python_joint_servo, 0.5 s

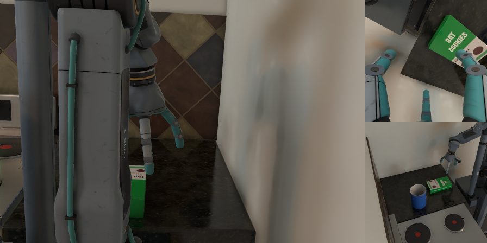R joints -85 -6 115 -30 78 -25, 124 321 157, 14 7 -99, -1 100 7, 134, tips 0 -76 148, 65 37 148, -65 37 148. Torso joints 426. Camera 129 -514 448, 7 96 -26, 100 -6 5
arm.servo_j([-1.476, -0.101, 2.013, -0.531, 1.358, -0.430])
arm.gripper.move(0.134)
arm.move_thumb(0.000, -0.076, 0.148)
arm.move_index(0.065, 0.037, 0.148)
arm.move_middle(-0.065, 0.037, 0.148)
torso.move(0.426)

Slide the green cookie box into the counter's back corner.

arm.servo_j([-1.783, 0.051, 2.104, -0.640, 1.074, 0.117])
arm.gripper.move(0.139)
arm.move_thumb(0.000, -0.078, 0.147)
arm.move_index(0.067, 0.039, 0.147)
arm.move_middle(-0.067, 0.039, 0.147)
